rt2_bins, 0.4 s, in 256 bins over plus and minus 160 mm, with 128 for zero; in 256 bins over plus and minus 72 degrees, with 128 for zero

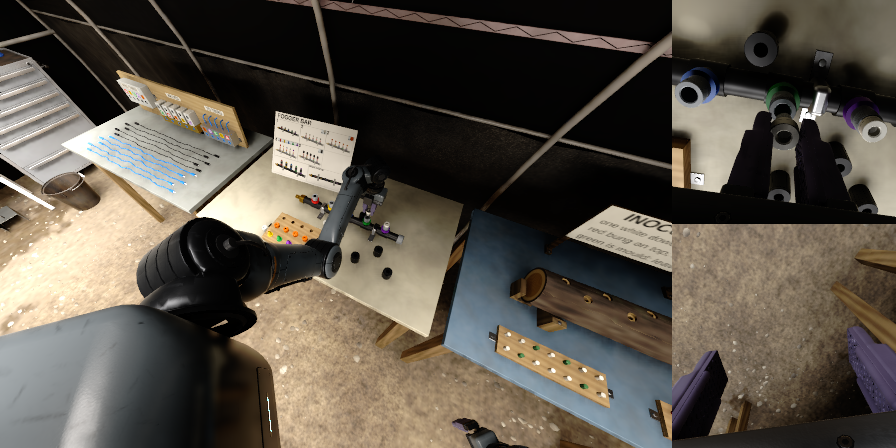R 468 -164 861, 0 0 -100, 0 100 0, 94. L 467 568 957, 0 0 -100, 71 -70 0, 21. Base. Head 73 55. Camera 181 69 1656, 16 55 -82, 96 -29 0

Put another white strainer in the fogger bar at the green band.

0 128 128 128 128 128 128 0 127 128 112 128 128 128 255 128 128 128 128 128
